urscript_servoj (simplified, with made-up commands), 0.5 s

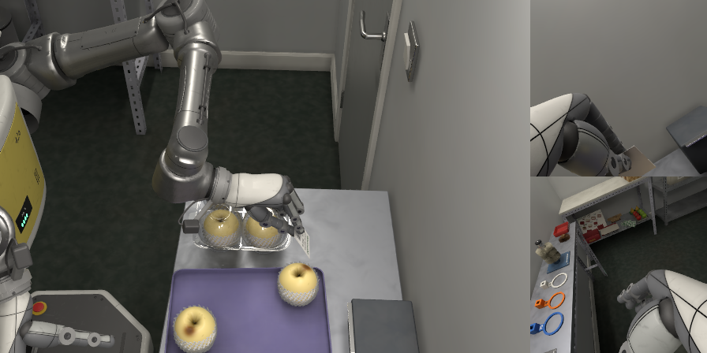R joints 67 129 -34 135 -88 100 -8, 355 -473 272, 76 -13 -64, -45 -82 -36, 104, tips 9 -10 133, 25 112 135, 7 113 135, -11 113 131. L joints 109 25 -80 96 -141 87 -81, 653 -139 177, 55 -5 -84, -84 1 -55, 0, tips 17 -44 134, 18 -55 136, 7 -48 68, -11 -47 60. Torso joints 586. Base. Camera 580 -837 1023, 2 70 -71, 100 -2 0
right: servoj([1.1636, 2.2499, -0.5860, 2.3647, -1.5292, 1.7389, -0.1444])
right: rq_move(0)
right: set_thumb([0.009, -0.010, 0.133])
right: set_index([0.025, 0.112, 0.135])
right: set_middle([0.007, 0.113, 0.135])
right: set_ring([-0.011, 0.113, 0.131])
left: servoj([1.8994, 0.4338, -1.3920, 1.6819, -2.4614, 1.5182, -1.4221])
left: rq_move(255)
left: set_thumb([0.017, -0.044, 0.134])
left: set_index([0.018, -0.055, 0.136])
left: set_middle([0.007, -0.048, 0.068])
left: set_ring([-0.011, -0.047, 0.060])
set_torso([0.586])
set_base([0.000, 0.000, 0.0000])

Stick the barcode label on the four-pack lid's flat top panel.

right: servoj([1.1620, 2.2490, -0.5858, 2.3643, -1.5306, 1.7397, -0.1437])
left: servoj([1.9054, 0.6596, -1.4216, 2.1329, -2.4727, 1.7081, -1.2347])
left: set_thumb([0.018, -0.055, 0.130])
left: set_index([0.020, -0.045, 0.131])
left: set_middle([0.007, -0.047, 0.068])
left: set_ring([-0.011, -0.046, 0.060])
set_base([0.000, 0.000, 0.0001])
